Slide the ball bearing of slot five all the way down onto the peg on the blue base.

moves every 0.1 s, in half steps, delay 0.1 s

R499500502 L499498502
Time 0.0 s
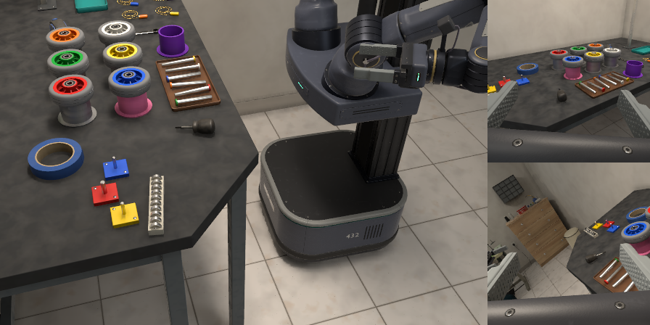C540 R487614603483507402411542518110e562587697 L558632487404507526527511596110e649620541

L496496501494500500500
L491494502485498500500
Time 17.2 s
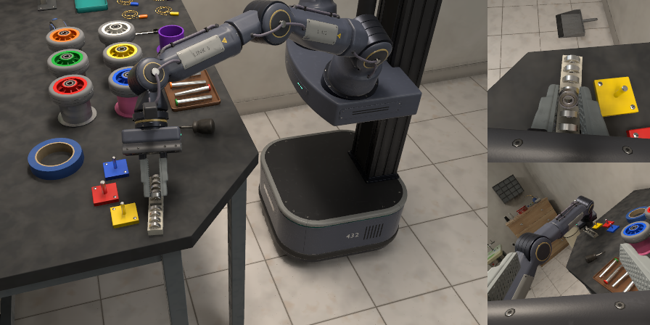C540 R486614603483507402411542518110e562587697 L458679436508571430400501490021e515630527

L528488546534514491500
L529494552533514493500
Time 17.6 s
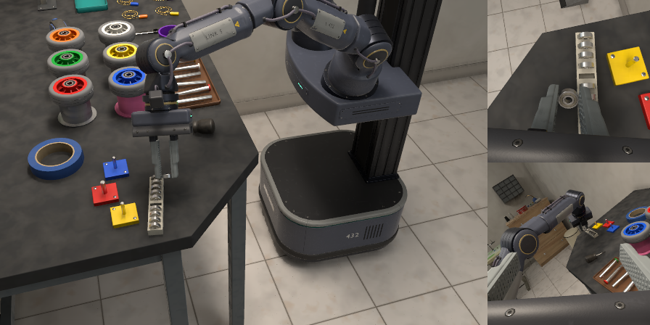C540 R487614603483507402411542518110e562587697 L464674447506585447400508501021e521620527

L530510555535518495500
L527514550535516495500
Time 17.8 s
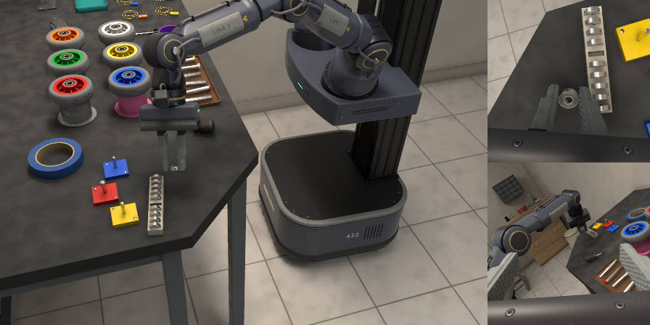C540 R487614603483507402411542518110e562587697 L467675453505590458401510509021e525616527

L525520543532516497500
L522524540532518497500
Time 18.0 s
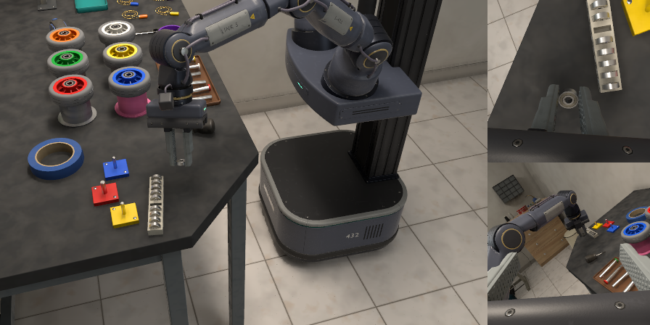C540 R487614603483507402411542518110e562587697 L470676458504595469402509516021e528613525

L516524530534518499500
L514526523533518501500
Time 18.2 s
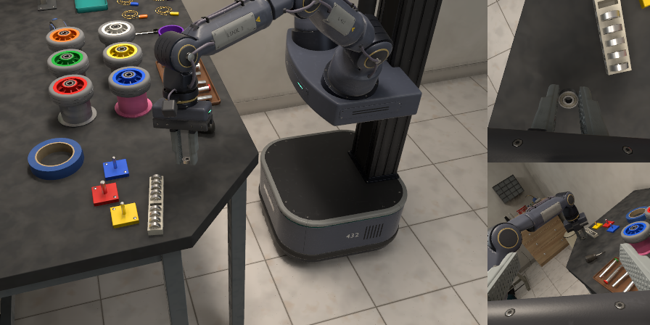C540 R487614603483507402411542518110e562587697 L472679462503598479403508523021e530613523

L509526513529516502500
L506522508522514502500
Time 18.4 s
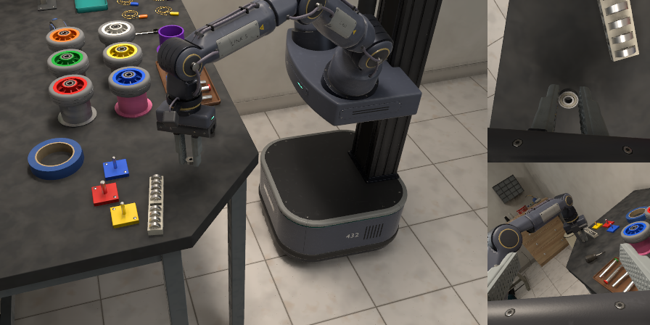C540 R486614603483507402411542518110e562587697 L473681464503599488404506529021e532615520

L503516505515508500500
L501510502
